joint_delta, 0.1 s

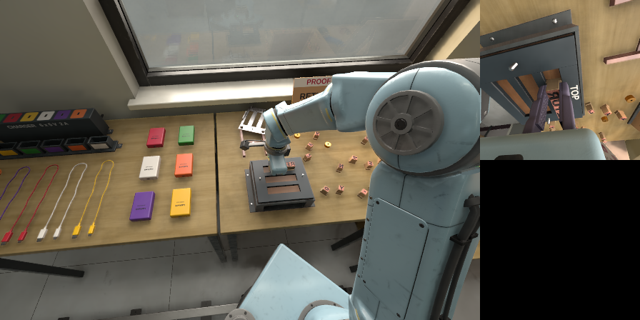R joints -43 30 12 111 -23 47 96, 346 372 83, 1 0 -100, 72 69 1, 18. Torso joints 502. Base. Camera -4 229 628, 45 35 -82, 62 -78 0

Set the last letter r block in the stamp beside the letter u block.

R500501500500500499501515 B500500500
